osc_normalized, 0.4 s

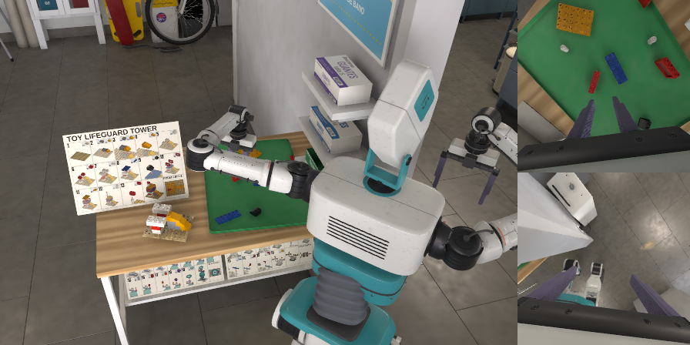R 330 -174 304, 0 0 -100, 0 -100 0, 128. L 249 597 94, 2 0 -100, 20 -98 0, 42. Base. Camera -912 -221 1246, 65 41 -64, 54 -84 2

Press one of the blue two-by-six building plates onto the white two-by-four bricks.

[0.000, 0.000, 0.000, 0.000, 0.000, 0.000, -1.00, 0.436, -0.183, -0.124, -0.008, 0.036, 0.482, 0.34, 0.000, 0.000, 0.000]
